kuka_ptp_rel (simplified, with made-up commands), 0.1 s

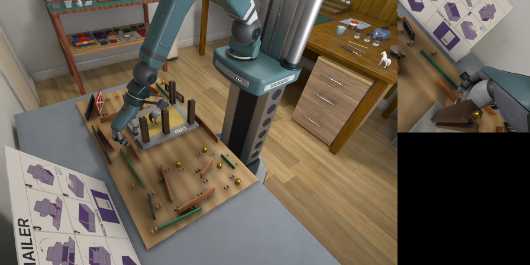R joints -7 39 108 0 1, 620 84 58, -7 0 -100, 99 11 -7, 14, tips 15 32 125, 24 61 125, 6 61 126. Torso joints 607. Base. Camera 766 655 653, -44 -56 -70, -82 57 6

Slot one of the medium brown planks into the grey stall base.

PTP_REL {A1 0.03, A2 0.83, A3 -0.08, A4 -0.94, A5 -0.02}
GRIP(14.1)
